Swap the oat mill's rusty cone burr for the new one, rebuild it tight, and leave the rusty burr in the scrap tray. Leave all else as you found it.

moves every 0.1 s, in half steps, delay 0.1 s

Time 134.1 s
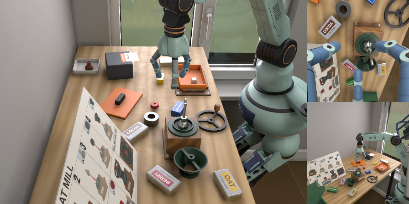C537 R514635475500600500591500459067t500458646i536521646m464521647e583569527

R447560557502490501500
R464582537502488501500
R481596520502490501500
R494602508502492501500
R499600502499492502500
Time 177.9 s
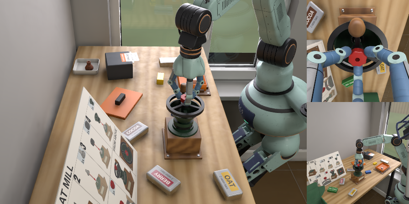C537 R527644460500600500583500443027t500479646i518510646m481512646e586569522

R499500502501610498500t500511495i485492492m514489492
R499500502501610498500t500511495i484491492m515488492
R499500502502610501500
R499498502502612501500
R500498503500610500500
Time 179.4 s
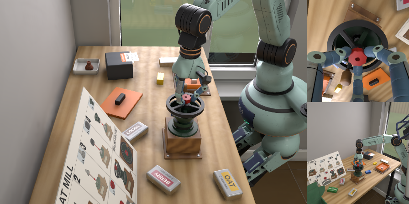C537 R526644460500600499400500504026t500479646i518510646m481511646e586569522

R502498504501502498500t500503499i496498499m503497499
R502498504501506498500t500499500i501501500m499501500
R502500504500500500500t500497500i503502500m497501500
R500500503500486500500t500496500m496501500
R500498500500448500500
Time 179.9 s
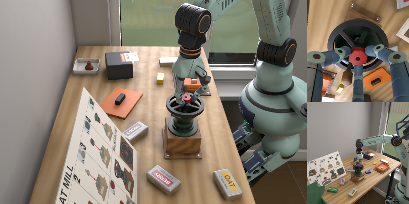C537 R527644460500600500400500506030t500477646i521511647m480512647e586569522

R500496500500410500500t500499500m498501500
R500496500500394500500
R500496500500392500500
R500496500500390500500t500499500i501501500
R500496500498390499500i502501500
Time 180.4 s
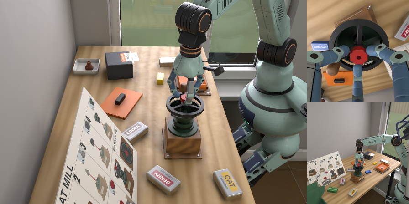C537 R527643460500600500419500442035t500475646i522513646m477513647e586569522

R500498500498390499500
R500500500500390500500
R500502500499390502500t500499500m499501500
R500502500499390502500
R500504500500392500500
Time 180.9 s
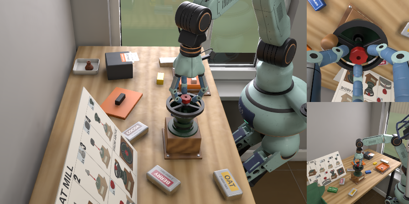C537 R527643460500600500520500402037t500473646i524514647m477513647e586569523

R500504500500390500500t500504500i496497500m504497500
R500504500500390500500m504497500
R500504500500398500500i496498500m504497500
R500502500500432500500t500504500i495498500m502499500
R500502500500470500500i496498500m501501500
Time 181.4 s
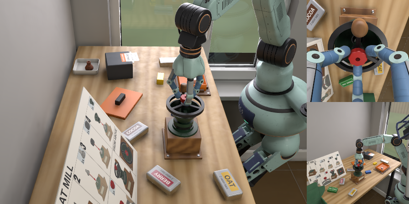C537 R527644460500600500594500465031t500476646i520511647m479511647e586569522

R502500501500496500500t500504500i496497500
R502500501500514500500t500503498i495496497m508497497
R500502500500552500500t500506497i491494495m513494495
R500502500500590500500t500509496i488493494m516492493
R502500501500606500500i488494494m513492494
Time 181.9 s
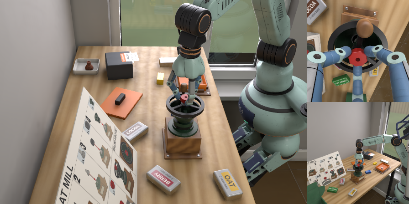C537 R526644460500600500592500461028t500478646i518510647m480511647e586569522

R502500501500608500500t500510496i486494493m514491493
R500500500501610498500t500511495i484493492m516490492
R500500500501610498500
R500500500500610500500t500511495
R500498500502612501500i483492491
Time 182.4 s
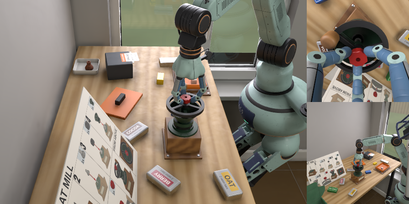C537 R527644460500600500514500401026t500479646i518510646m481511646e586569522

R499498502500610500500
R499500502500610500500
R499500502500612500500
R499500502501610498500
R499500502501610498500
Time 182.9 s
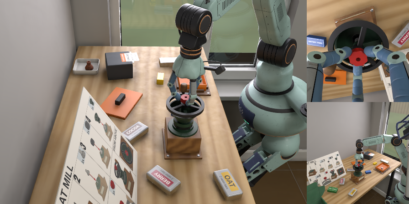C537 R527644460500600500421499438026t500479646i519510646m481511646e586569522

R500500503500604500500t500508497i487495494m511492494
R500498503500570500500t500503499i495498498m504497498
R500498503500530500500t500499500i501501500m499501500
R499498502500504500500t500497500i502502500m497502500
R499498502500486500500t500496500i503503500m496502500
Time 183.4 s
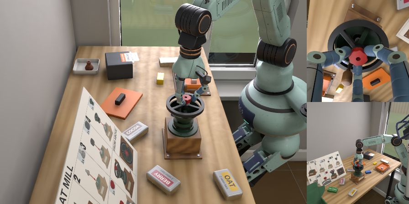C537 R527644460500600500400500507028t500478646i520510647m481511646e586569522

R499498502500448500500
R500498500500410500500t500499500i501501500
R500496500500394500500t500499500i501501500
R500496500500390500500i501501500m499501500
R500496500500390500500
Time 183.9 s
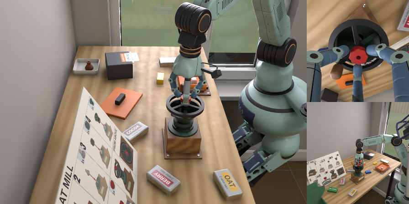C537 R527643460500600500413500451036t500474646i523512647m477513647e586569522

R501498498500390500500t500499500
R501498498500390500500
R500500500500390500500
R500502500498390499500
R500502500498388499500
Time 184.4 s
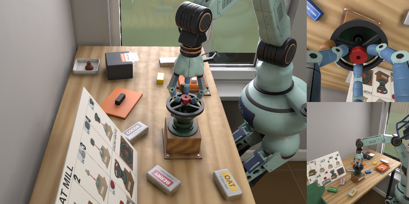C537 R527643460500600500498500400038t500473646i524513647m476514647e586569522

R500504500499390502500
R500504500499392502500t500504500i495498500m504498500
R500504500500392500500
R500504500500396500500m504498500
R500502500500432500500t500504500i495497500m504497500
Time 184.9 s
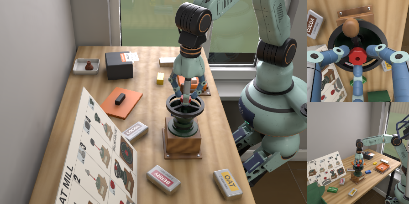C537 R527644460500600500586500448033t500476646i521512647m478513647e586569522

R500500500500472500500t500504501i500499500m504497500
R500500500500496500500t500501500i497498499m503499499
R500502500500514500500t500506497i492495495m510496495
R500502500500552500500t500510495i485491492m516492492
R500500500500590500500t500512494i483491491m517490491
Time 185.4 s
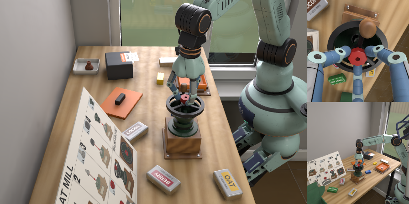C537 R527644460500600500597500476029t500477647i519511647m480511647e586569522

R502500501500606500500m515490492
R500500500500608500500i483493492
R499498502501610498500
R499498502501610498500
R499500502502612501500
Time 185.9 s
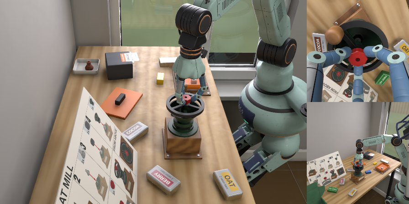C537 R527644460500600500535500406026t500479645i518510646m482512646e586569522

R499498502502612501500
R499498502500610500500
R499500502500608500500t500510496i483494492m515489492
R499498502500610500500
R497498503501610498500
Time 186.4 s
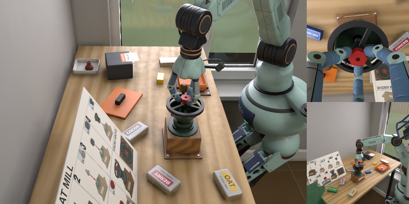C537 R527644460500600500436500423026t500479645i518510646m482512646e586569522

R499500504501610498500
R499500504500602500500
R500498503500564500500i482495492m514489492
R500498503500524500500
hold
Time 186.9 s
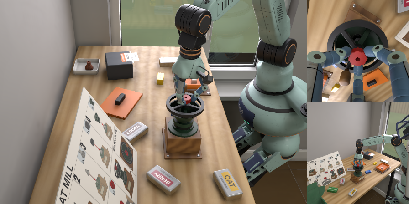C537 R527644460500600499400500499026t500479646i519510646m482511646e586569522

hold
R501498506500502500500t500508496i487496494m511492494
R501498506500504500500t500503499i495499498m504497498
R500498503502500501500t500499500i501500500m499500500
R500498503502486501500t500497500i502502500m497501500
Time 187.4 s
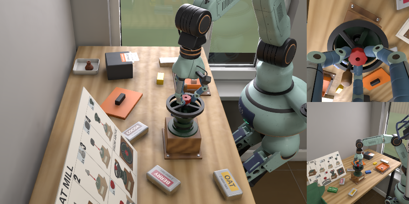C537 R527644460500600499400500507027t500478646i519510646m482511646e586569522

R500498503501448498500t500496500i503502500m496502500
R500496503500410500500
R500496500500392500500t500499500m498501500
R500496500500390500500i501501500
R500496500498390499500
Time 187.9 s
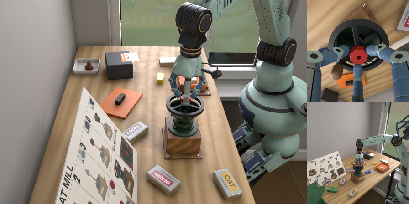C537 R527644460499600500413499451036t500474646i523512646m478513646e586569522

R500496500500392500500m499500500
R500498500500390500500t500499500
R500500500500390500500i501501500
R500502500500392500500t500498500
R500504500500392500500
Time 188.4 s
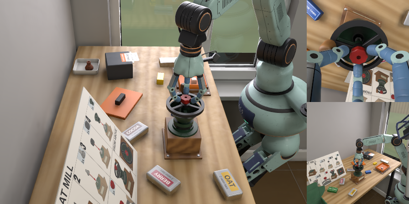C537 R527643460500600500499500400037t500474646i523513646m477513646e586569523

R500504500500390500500
R500504500500390500500t500504500i496498500m504498500
R500504500500390500500
R500504500500398500500i496498500
R500502500500432500500t500504501i496497500m500501500
